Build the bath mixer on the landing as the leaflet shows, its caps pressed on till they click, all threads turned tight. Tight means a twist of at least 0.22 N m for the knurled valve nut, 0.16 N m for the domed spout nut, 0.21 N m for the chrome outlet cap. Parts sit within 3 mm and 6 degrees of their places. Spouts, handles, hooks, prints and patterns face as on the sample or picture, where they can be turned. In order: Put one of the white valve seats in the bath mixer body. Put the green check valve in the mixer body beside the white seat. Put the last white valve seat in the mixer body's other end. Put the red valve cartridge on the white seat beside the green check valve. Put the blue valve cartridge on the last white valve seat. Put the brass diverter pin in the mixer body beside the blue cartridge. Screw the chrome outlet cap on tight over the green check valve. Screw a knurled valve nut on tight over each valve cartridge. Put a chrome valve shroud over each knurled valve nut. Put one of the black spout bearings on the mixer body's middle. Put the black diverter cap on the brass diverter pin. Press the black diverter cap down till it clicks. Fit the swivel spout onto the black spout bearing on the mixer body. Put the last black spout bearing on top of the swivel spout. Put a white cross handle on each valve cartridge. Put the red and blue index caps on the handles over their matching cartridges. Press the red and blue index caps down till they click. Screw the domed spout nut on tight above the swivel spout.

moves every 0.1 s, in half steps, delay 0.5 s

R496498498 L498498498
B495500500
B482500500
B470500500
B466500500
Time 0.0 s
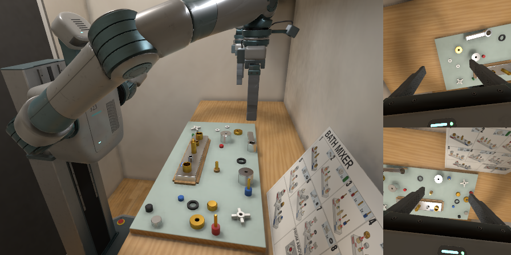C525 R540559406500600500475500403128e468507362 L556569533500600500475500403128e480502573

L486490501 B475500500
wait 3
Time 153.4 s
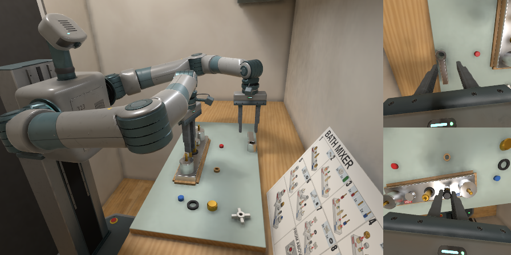C525 R493613446500600500451500413023e472548364 L556612480500600500401500515055e505548548

R498502498502500500510
R498502498502500500507
hold
R496498498500500500500
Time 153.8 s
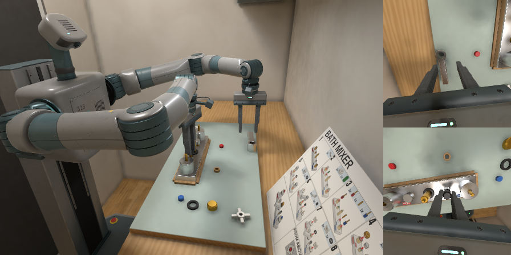C525 R493615446500600500451500413023e472549364 L556612480500600500401500515055e505548548

R496492498
R496484500
R498476500
R498472500
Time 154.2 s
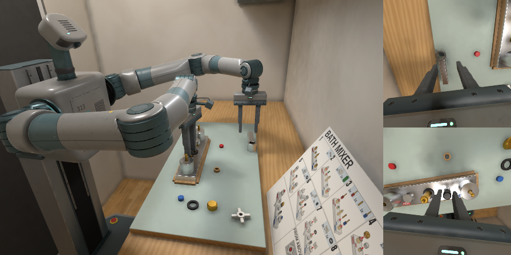C525 R493615446500600500451500413030e472550364 L556612480500600500401500515055e505548548

R498474498
hold
hold
hold
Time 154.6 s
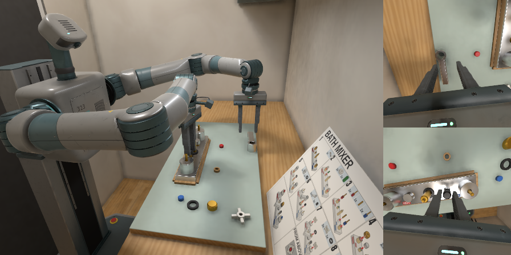C525 R493614446500600500451500413030e472549364 L556612480500600500401500515055e505548548

hold
R498498498500500500470
hold
hold
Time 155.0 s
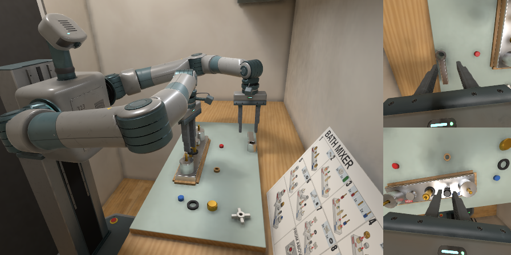C525 R493611446500600500451500413030e472547364 L556612480500600500401500515055e505548548

hold
R498502498
R498506500
R498514500e502508502
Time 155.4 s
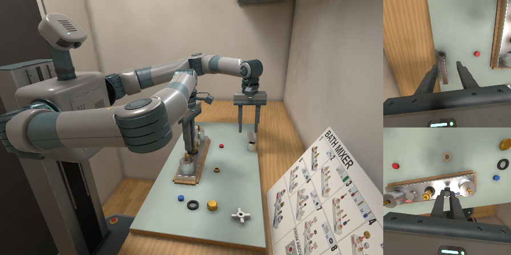C525 R493611446500600500451500413000e472547364 L556612480500600500401500515055e505548548

R498520500e502510500
R496526498
R498530498
R498534498
hold
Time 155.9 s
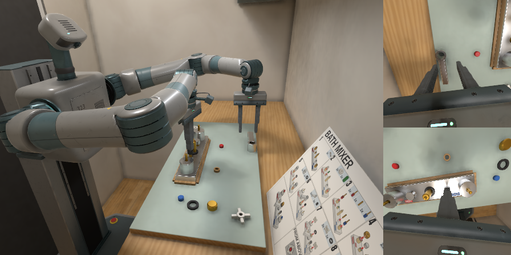C525 R493611446500600500451500413000e472547364 L556612480500600500401500515055e505548548

hold
hold
R498520498 L505502489
R498506498 L510506479
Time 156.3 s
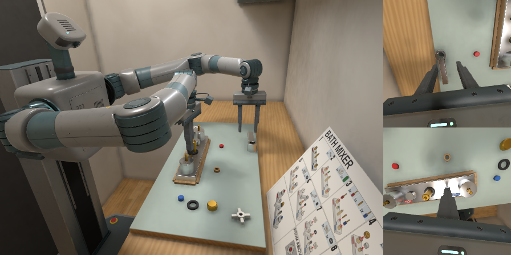C525 R493612446501600500451501413000e472547364 L556612480500600500401501515055e505548548

R498476498 L517514464
R497446490 L520520454
R498432458 L514524460
R496434420500500498540 L506522475500500500500
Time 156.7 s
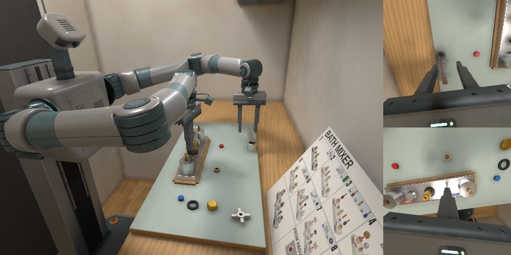C525 R493612446501600500451501413000e472547364 L556612479500600500401500515055e505548547

R497456386500500500540 L501516490
R501478367500500500540
R502500359e436514386
R502518359
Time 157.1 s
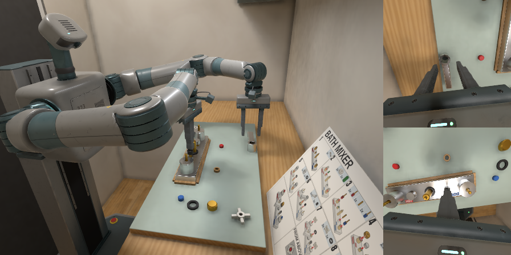C525 R493609445500600500451500413000e472546364 L559615475500600500401500515055e506549543

R500536361
R501552367
R501564371
R502570379
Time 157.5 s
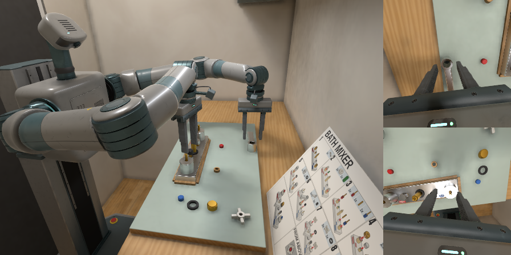C525 R494602429501600500451500413056e466543352 L560617472500600500401500515055e507551540

R500576401
R501576428
R498564456e475536472
R498550478
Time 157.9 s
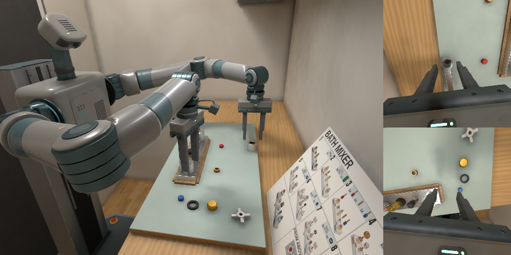C525 R494606411500600500451501413056e455547335 L560617472500600500401500515055e507551540

R499528492
hold
hold
hold
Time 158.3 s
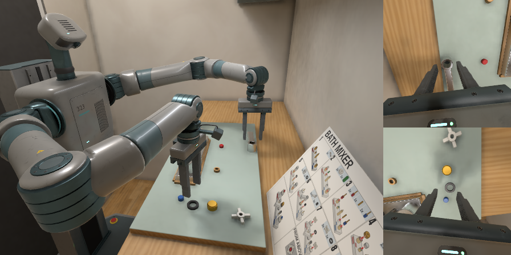C525 R495619393500600500451500413056e446555324 L560617472500600500401500515055e507551540

hold
hold
hold
R498498502
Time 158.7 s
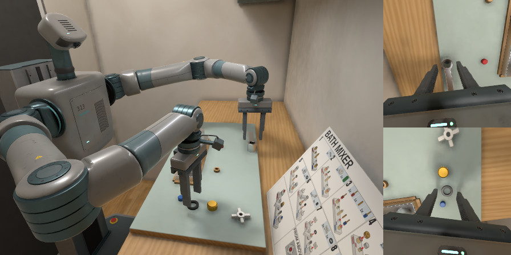C525 R495624392500600500451500413056e445558323 L560617472500600500401500515055e507551540

hold
R498498504 L498498502
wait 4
L498512500500502500500e501504494
L498526500500506500500e500510498
L498544500
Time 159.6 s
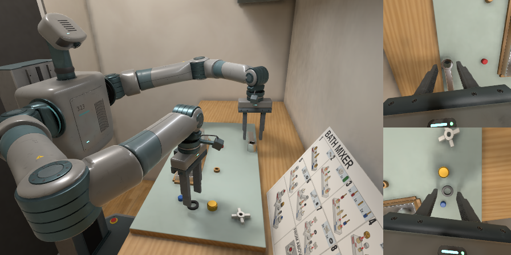C525 R495624392500600500451500413056e445558323 L560617473500600500401500515055e507551540

R498500500 L496556500
L496552502
L498540500
L498522500
L498510500500500500474
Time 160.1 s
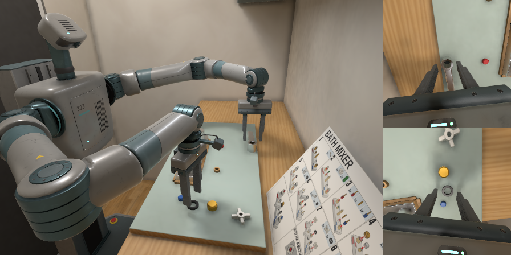C525 R495624392500600500451500413056e445558323 L560620473500600500401500516055e507551540

hold
hold
hold
L498496500
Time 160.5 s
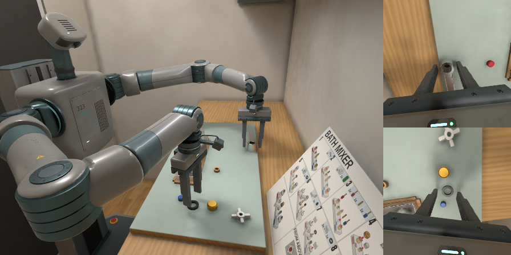C525 R495624392500600500451500413056e445558323 L560627473500600500402500518055e507555540

L498486500
L496468500500496498500
L488436499500480498500
L474408497500460500500e494452503
L441398492500442500500e489442515
L408400485500430500500e486436521
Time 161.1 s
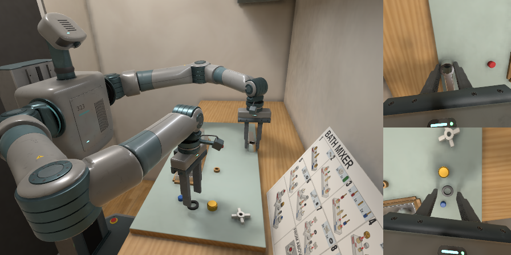C525 R495624392500600500451500413056e445558323 L560628473500600500402500518037e507556540

L382408482502422500500
L369414481500416502500
L361422478500414502500
L357430478500414502500e481444516
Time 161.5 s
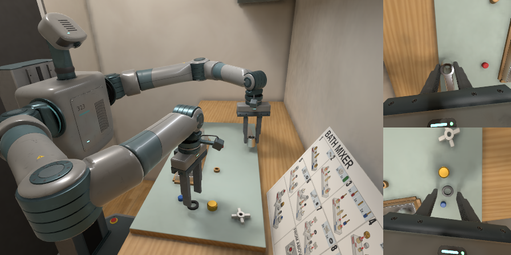C525 R495624392500600500451500413056e445558323 L558619472500600499400500506037e507553541

L351442477500414502500e483444510
L347454477500414504500e482444506
L343466475500412504500
L345476477500414504500
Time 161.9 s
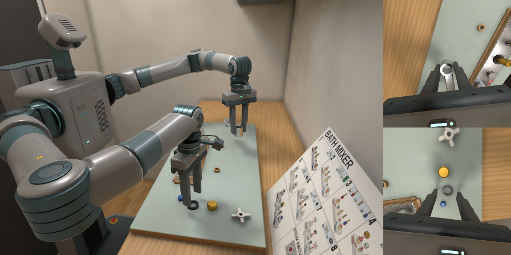C525 R495624392500600500451500413056e445559323 L541606469501600499406501466037e504543546

L361496478500416504500
L386514483500424502500
L425530489500442502500
R500498500 L457532494500462502500
